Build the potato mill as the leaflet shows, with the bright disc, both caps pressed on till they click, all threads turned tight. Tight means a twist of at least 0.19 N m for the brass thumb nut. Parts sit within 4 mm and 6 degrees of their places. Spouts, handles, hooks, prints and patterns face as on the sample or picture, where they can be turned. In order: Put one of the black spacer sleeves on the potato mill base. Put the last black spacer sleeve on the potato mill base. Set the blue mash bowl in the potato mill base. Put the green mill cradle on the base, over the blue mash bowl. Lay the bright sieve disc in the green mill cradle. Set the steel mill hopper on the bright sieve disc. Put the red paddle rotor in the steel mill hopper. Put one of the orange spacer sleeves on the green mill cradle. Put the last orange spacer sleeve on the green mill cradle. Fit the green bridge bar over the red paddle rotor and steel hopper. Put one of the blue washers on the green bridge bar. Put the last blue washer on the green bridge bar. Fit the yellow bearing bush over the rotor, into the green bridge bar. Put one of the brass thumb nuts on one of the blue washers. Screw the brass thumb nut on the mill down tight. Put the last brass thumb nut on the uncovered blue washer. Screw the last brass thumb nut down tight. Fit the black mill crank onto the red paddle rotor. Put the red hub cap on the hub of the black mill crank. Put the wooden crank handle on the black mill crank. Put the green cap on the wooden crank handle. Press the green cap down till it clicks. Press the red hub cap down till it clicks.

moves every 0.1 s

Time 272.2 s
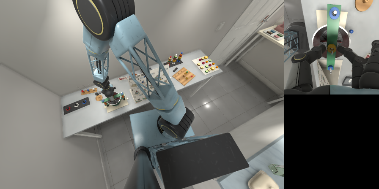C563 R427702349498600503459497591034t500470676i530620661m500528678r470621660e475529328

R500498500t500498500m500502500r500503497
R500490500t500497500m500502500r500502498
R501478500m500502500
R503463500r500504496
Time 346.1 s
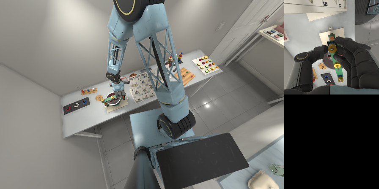C563 R448699360500600500503500400022t500478675i530518676m500524678r470517676e496526343

R502499499501560500500t500510497
R502499499500560499500i500498500m500491498
R502499498500560499500e480497477
R502500498500559499500t500511496i500499500m500490497r500499500
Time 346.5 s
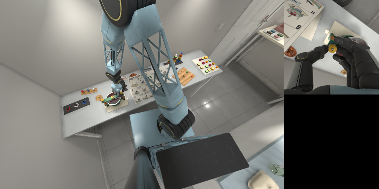C563 R448699360500600500435500424022t500479675i530516676m500524678r470515676e489524334

R501499497500559500500i500499500r500498500
R501500498500559500500
R501500497500560500500i500499500
R500500497500560499500i500499500m500489497e478500475
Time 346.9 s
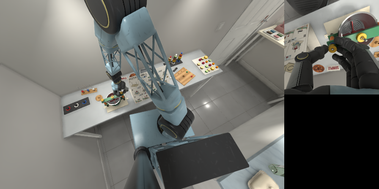C563 R449699359499600500400499507022t500479675i530515676m500524678r470513676e482524327

R499499498500559499500t500510497
R499499498500559499500
R499500498500560500500
R499500498500560500500
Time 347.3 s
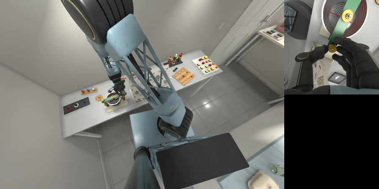C563 R449699359499600500438500579022t500479675i530514676m500524678r470513676e475525318

R498500499500559499500t500509497
R498500500500559499500t500508498i500501501m500490498r500501501
R498500500501559499500t500507498e477508473
R498500500501560500500t500506498i500501501m500492498r500502501
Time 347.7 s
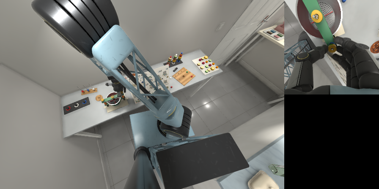C563 R448699359500600500516500599022t500478676i530515677m500524679r470514677e467527309

R498500500500559500500t500505498i500502500m500493498e477510473
R499500501500557500500t500503499i500503501m500494498r500503501
R499500501500556500500t500502499
R499500501500555500500
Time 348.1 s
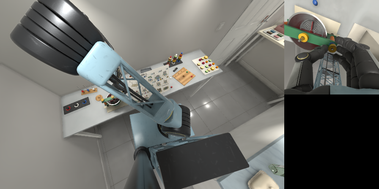C563 R448699359500600500582500557023t500478676i530518678m500524679r470516677e459531300

R500501502500554500500t500503499
R500500502500552499500t500504499e478516476
R500500501500551499500t500506498i500499499m500493498r500499499
R500500501501551500500
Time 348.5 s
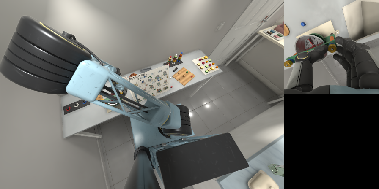C563 R448699359500600500599500488022t500478676i530517677m500524679r470516677e451537291

R501501502501550500500e483516480
R501500501500549500500
R501500501500548500500t500506498i500499500m500492497
R502500501500548500500m500491497r500499500e485517483
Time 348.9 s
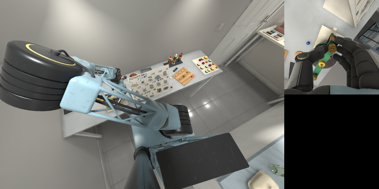C563 R448699359500600500575500434022t500478676i530517677m500524679r470516677e445542284

R502500501500548500500
R501500501500545500500
R501500501500531500500
hold
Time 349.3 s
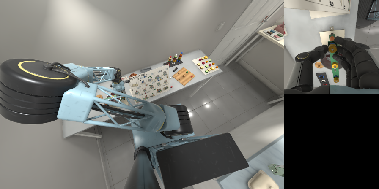C563 R448699360500600500524500403022t500479675i530516677m500524679r470515677e440548278

R501500500t500505499m500492498r500501501
hold
Rt500504499i500501500
Rt500502499m500495499
R501500500500499500500t500500499i500500501m500499500
R501500500500497500500i500501500m500501500r500500499
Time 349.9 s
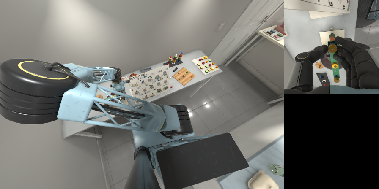C563 R448699360500600500525500403024t500478676i530517677m500525679r470516677e440548278

R501500500500496500500t500499500
R500500500500488500500t500499500m500501500r500501500e501499501
R500500499500472500500t500499500i500502500m500501500r500502500
R499500499500459500500t500495500i500505500m500505499r500505500
